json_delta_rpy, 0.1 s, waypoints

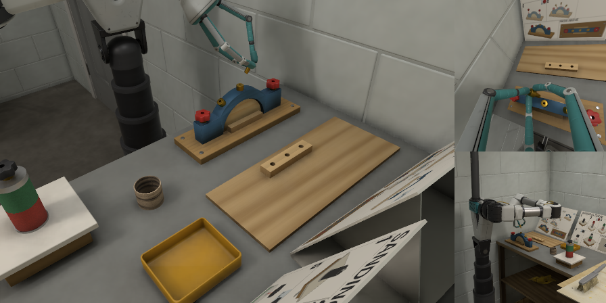R 425 174 170, 48 47 -74, -4 -83 -55, 10, tips 0 -7 196, 14 5 198, -11 3 198. Camera 1062 -261 517, -69 39 -62, 52 86 -4

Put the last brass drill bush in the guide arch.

{"arm": {"position": {"x": -18.0, "y": 44.2, "z": -41.3}, "rotation": {"roll": 2.0, "pitch": 0.0, "yaw": 4.7}, "grip": 0.00, "thumb": {"thumb_x": 0.0, "thumb_y": 2.9, "thumb_z": -0.9}, "index": {"index_x": -15.9, "index_y": -4.6, "index_z": -6.2}, "middle": {"middle_x": 16.9, "middle_y": -3.4, "middle_z": -6.0}}}
